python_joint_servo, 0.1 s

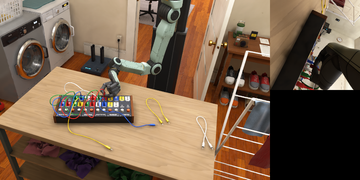R joints 42 5 110 64 -65 -135, 628 -239 92, 89 -39 -25, 41 91 4, 0, tips 22 43 129, 25 66 132, 8 54 75, -13 52 67. Torso joints 600. Base. Camera 1662 220 993, -77 -20 -60, -30 95 6
arm.servo_j([0.726, 0.091, 1.919, 1.117, -1.132, -2.361])
arm.gripper.move(0.000)
arm.move_thumb(0.022, 0.043, 0.129)
arm.move_index(0.025, 0.066, 0.132)
arm.move_middle(0.008, 0.054, 0.075)
arm.move_ring(-0.013, 0.052, 0.067)
torso.move(0.600)
base.move(0.000, 0.000, 0.000)

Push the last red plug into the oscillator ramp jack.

arm.servo_j([0.725, 0.086, 1.911, 1.121, -1.127, -2.373])
arm.move_thumb(0.024, 0.058, 0.121)
arm.move_index(0.029, 0.048, 0.119)
